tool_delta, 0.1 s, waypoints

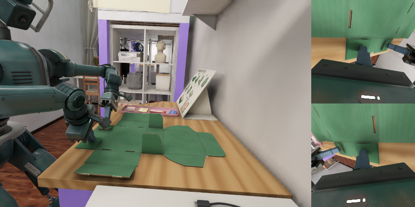R -209 262 546, 2 81 58, -5 58 -81, 0. L -202 261 696, -4 83 -56, -4 -56 -82, 0. Base. Camera 285, 1 23 97, 100 -5 0

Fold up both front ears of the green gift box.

R500502473500501499500 L500498472 B500500500
